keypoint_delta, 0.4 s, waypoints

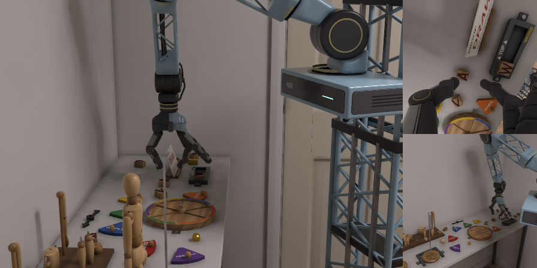R -109 566 1845, 0 100 0, 99 0 13, 46, tips 0 -36 176, 30 124 157, 0 33 178, -30 125 157. Camera 647, 0 25 97, 100 1 0

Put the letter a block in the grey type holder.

R480514492495499521503499481t500500500i500500500m500500500r500500500
